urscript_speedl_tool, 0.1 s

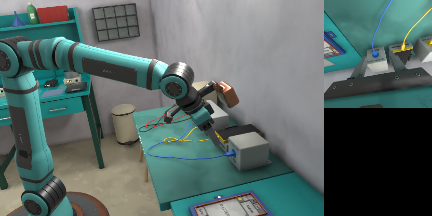R 116 416 733, 42 90 9, -22 0 98, 62. Camera 529, -4 38 92, 99 10 0

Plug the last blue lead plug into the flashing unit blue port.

speedl(in_tool([0.089, 0.136, -0.153, 0.03, 0.00, -0.01]), a=5)
rq_move(93)
